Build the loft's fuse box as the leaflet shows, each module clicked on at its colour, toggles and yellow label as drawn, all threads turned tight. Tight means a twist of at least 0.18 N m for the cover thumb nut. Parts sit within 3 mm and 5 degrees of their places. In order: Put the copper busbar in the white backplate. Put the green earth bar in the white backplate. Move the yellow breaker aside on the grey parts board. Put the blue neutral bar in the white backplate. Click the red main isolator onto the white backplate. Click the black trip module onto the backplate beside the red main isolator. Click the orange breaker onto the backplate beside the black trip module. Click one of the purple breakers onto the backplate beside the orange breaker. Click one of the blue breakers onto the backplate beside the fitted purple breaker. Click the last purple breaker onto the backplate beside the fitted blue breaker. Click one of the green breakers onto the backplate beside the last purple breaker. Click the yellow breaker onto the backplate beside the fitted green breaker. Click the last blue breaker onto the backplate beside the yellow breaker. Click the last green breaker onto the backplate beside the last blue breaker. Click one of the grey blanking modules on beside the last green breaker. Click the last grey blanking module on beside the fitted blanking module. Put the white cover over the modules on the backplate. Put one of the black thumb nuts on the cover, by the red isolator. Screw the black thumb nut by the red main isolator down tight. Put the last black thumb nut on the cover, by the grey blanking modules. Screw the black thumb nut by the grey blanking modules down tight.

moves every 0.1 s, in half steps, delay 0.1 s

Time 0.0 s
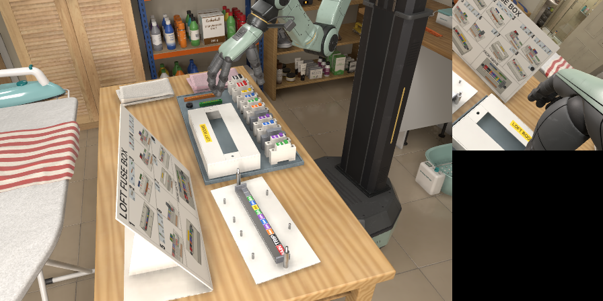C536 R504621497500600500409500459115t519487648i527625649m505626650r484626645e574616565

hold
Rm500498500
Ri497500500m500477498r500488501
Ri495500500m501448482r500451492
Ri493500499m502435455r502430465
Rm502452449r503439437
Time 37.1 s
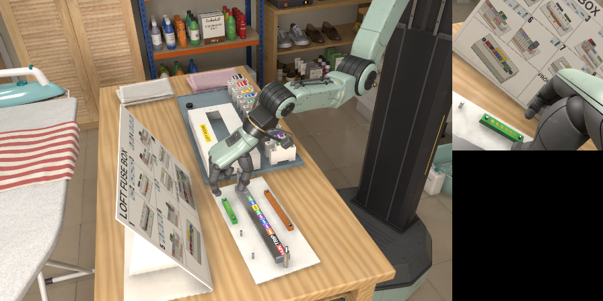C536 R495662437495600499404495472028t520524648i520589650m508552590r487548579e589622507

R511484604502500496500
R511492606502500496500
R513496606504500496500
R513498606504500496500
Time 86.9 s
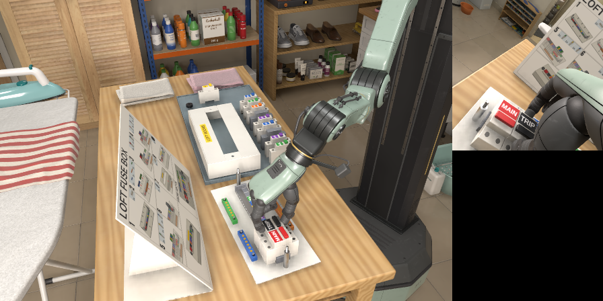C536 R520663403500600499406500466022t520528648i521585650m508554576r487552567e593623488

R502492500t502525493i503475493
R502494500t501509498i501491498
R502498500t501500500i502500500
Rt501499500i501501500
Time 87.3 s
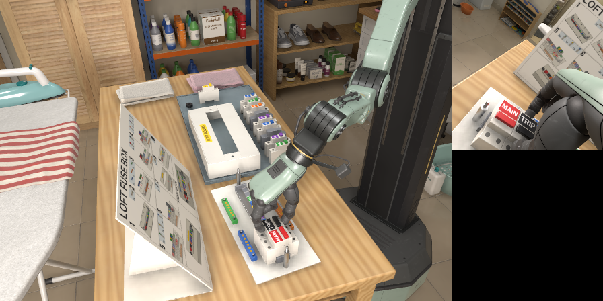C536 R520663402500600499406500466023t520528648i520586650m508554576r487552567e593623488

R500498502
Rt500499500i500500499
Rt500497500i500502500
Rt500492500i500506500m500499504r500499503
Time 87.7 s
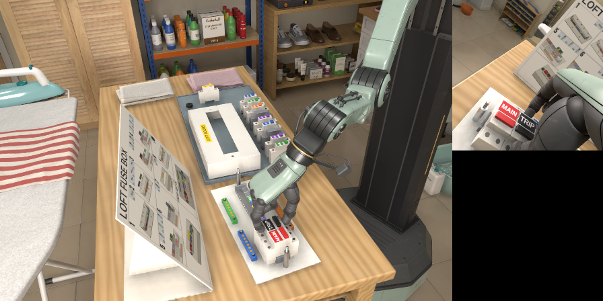C536 R520662402500600499406500466026t520526649i521588650m508554576r487552567e593623488

Rt499492500i499508500m500500507r500498506
Rt499495500i499505500m500500507r500499506
Ri499501500m499500507r500499507
R500486508t500501500i500498500m499499506r500499506
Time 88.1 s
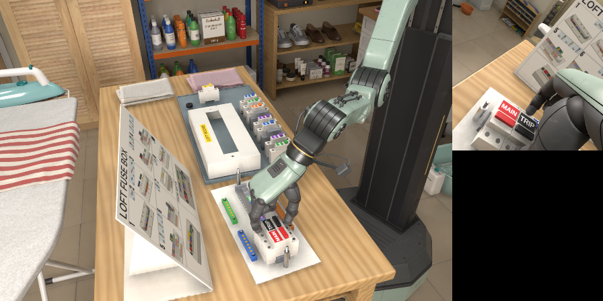C536 R520662403500600499406500466037t520518649i520595650m508554583r487550573e593623488

R501460520i500498500m500499505r500498505
R500452548m500499503r500499503
R498460580500502500500m500500502
R499476600r500500501
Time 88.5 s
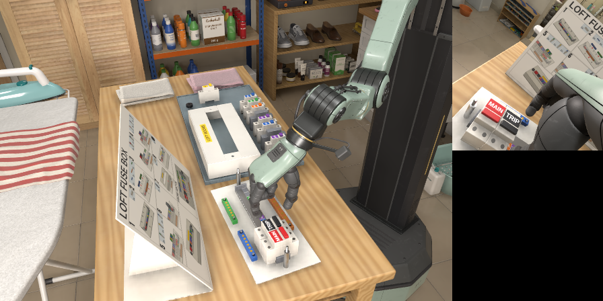C536 R520655410500600498406499466034t520519649i520593650m508552589r487548579e594625491

R499490606502502498500
R499498608
R499500608502502498500
R497502608502502500500
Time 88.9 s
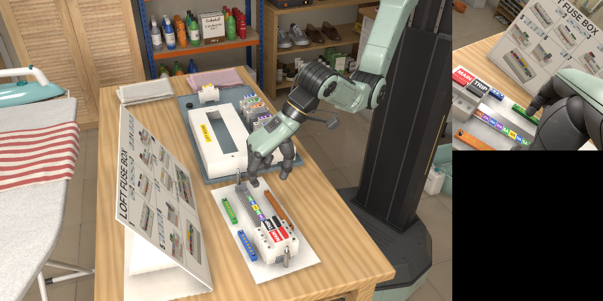C536 R520652433500600498406499467035t520519649i520593650m508553590r487548580e597633504

R497502608502502500500
R499502610
R499502610502504498500
R499500608
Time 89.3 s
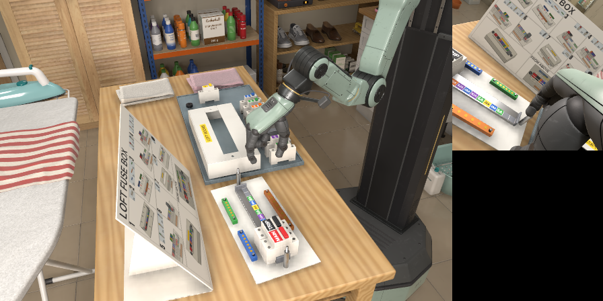C536 R520652457500600498405499468035t520519649i520593650m508553590r487548580e602640518

R499500606
R499502608502502500500
R499502608
R499500608504502500500
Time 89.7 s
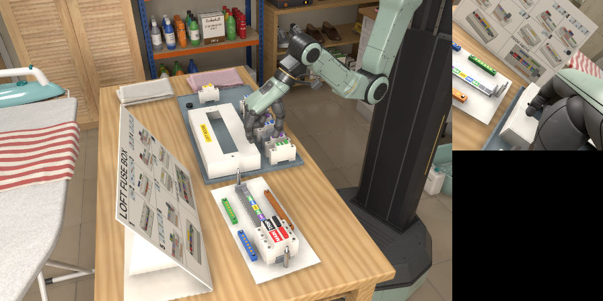C536 R520652477500600498405499470035t520519649i520593650m508553590r487548580e608643529

R497500608504504500500
R497502606
R499502606
R499500606502502500500
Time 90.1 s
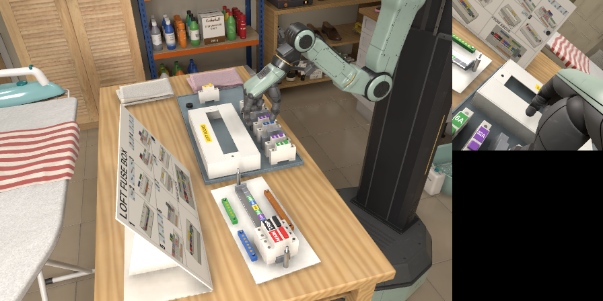C536 R520652504500600499404499472035t520519649i520593650m508553590r487548580e614645537

R499500606
R499502606502502498500
R499500604502504498500
R498502588
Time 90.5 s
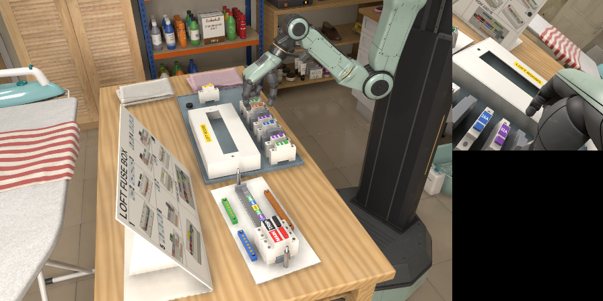C536 R520653528500600499404500473035t520519649i520593650m508553590r487548580e617645542

R499508564
R500510536
hold
R500500502
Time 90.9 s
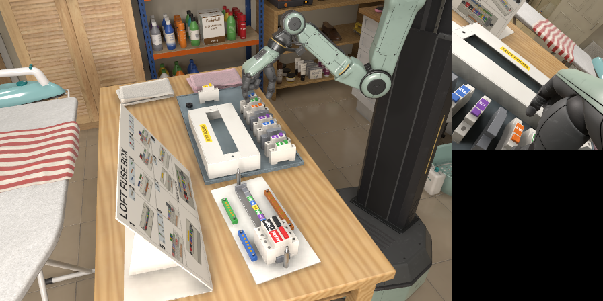C536 R520654540500600499403500474035t520519649i520593650m508553590r487548580e618645544

hold
R498500500
R498512500
R498532500500502502500
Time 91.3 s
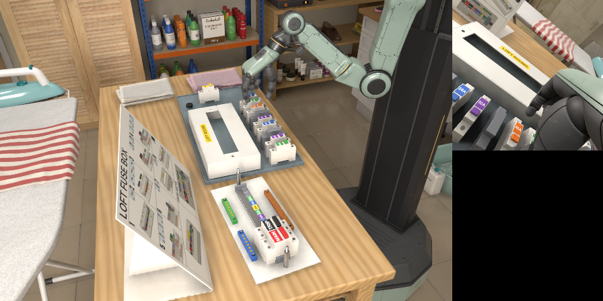C536 R520654540500600500403500474035t520519649i520593650m508553590r487548580e618645544

R498540500
R500536500
R500524500
hold
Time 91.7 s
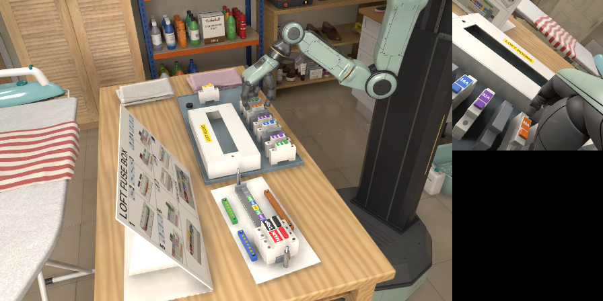C536 R520662540500600500403500475035t520519649i520593650m508553590r487548580e622646543

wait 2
Rt500503500i500497500
Rt500507500i500493500
Rt500510500i500490500
Rt500501500i500499500
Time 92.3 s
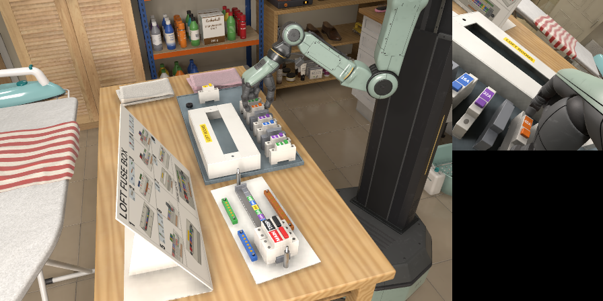C536 R520662540499600500403499475031t520522649i520590650m508553590r487548580e623646543

Rt501509498i501491498m500500498r500500498
Rt502522494i503478494m500500496r500500496
Rt503535489i505466489
Rm500500496r500500496
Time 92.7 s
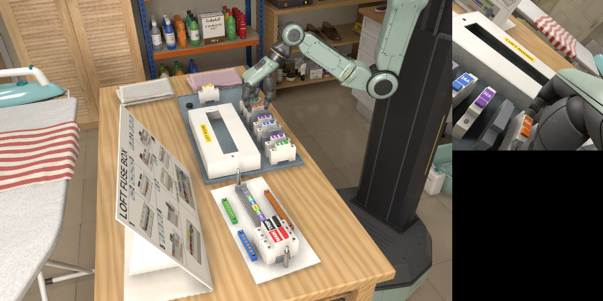C536 R520662540500600500403500475022t520528648i520585649m508553587r487548577e623646543

Rt503534490i505466489m500500496r500500497
Rt503534489r500500497
Rm500500496r500501497
Rm500500496r500501497
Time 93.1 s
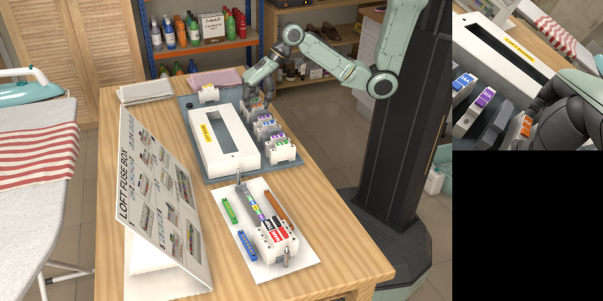C536 R520662540500600500403500475022t520528648i521584649m508553582r487549573e623646543

hold
Rm500500497r500501497
Rm500501497
R502500500
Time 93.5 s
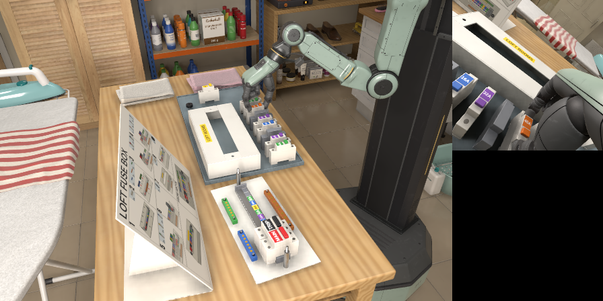C536 R520662540499600500403499475022t520528648i521585650m508553579r487550570e623646543

Rr500501498
hold
hold
R500472500
R500442500
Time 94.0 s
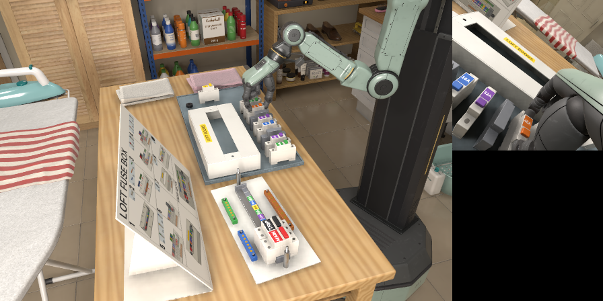C536 R520662540499600500403499475022t520528648i521585650m508554576r487551567e623646543

R500416498
R500404492
R498416464500498498500
R499438432
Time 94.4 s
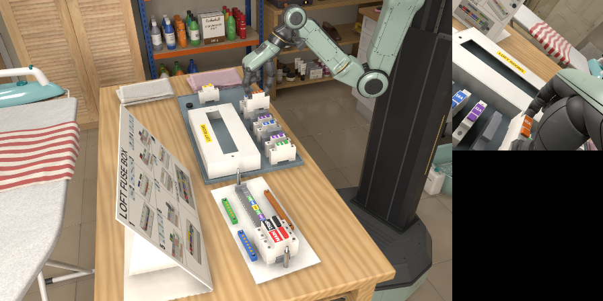C536 R520646539499600500403499475022t520528648i521585650m508554576r487551567e613645544

R498464408
R497486398500498500500
R499496396
R499498396498496500500
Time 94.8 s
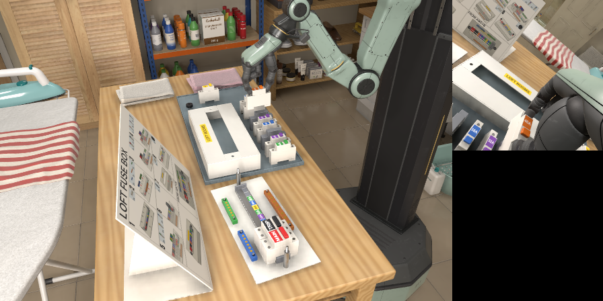C536 R519638521500600501404500474022t520528648i521585650m508554576r487551567e605643540

R499498396
R499500396
R497500396498498500500
R497500396
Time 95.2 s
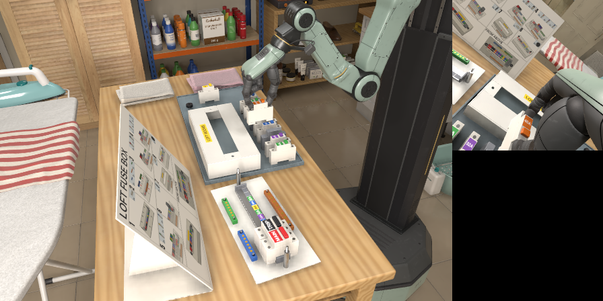C536 R519637501500600501404500472022t520528648i521585650m508554576r487551567e602642532

R499498396500496500500
R499498396
R497498398498498502500
R497498396498498502500
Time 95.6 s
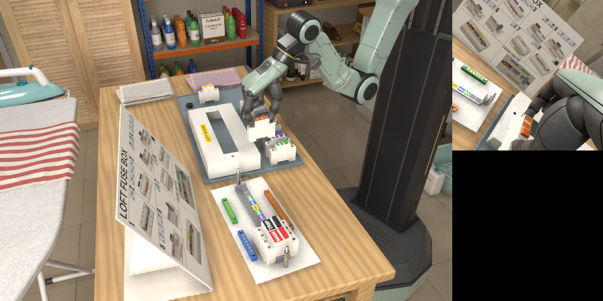C536 R518638478500600501405501470022t520528648i521585650m508554576r487551567e598639522

R499500396498498500500
R499500396498496500500
R497498398
R497500398
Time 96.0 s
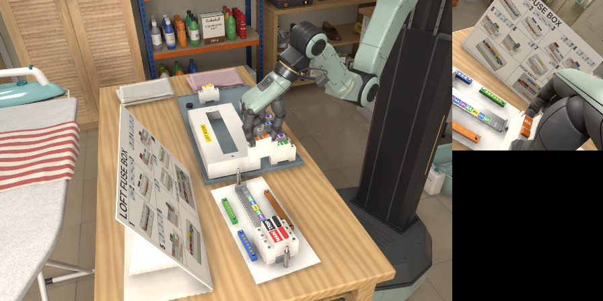C536 R518638452500600501405501469022t520528648i521585650m508554576r487551567e594634510

R497504398498498502500
R497510398
R498520400498498500500t505534489
R498534406
